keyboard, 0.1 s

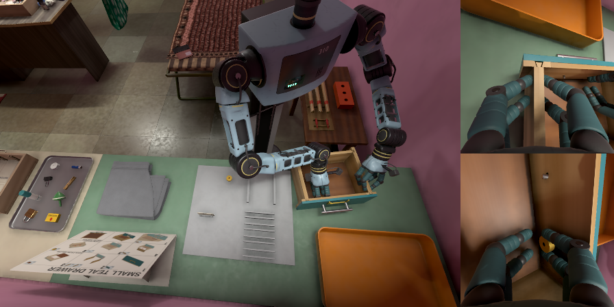R 335 898 264, 19 83 -53, -2 -53 -85, 13, tips 18 -15 131, 19 14 131, -19 14 131, -19 -15 131. L 510 854 290, -20 80 -56, -96 -27 -4, 8, tips 19 11 131, 19 -13 131, -19 -18 130, -19 6 130. Base. Camera 947, -5 88 47, 100 6 0

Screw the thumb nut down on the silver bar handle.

R> d1 w1 l2 x4 L> x8
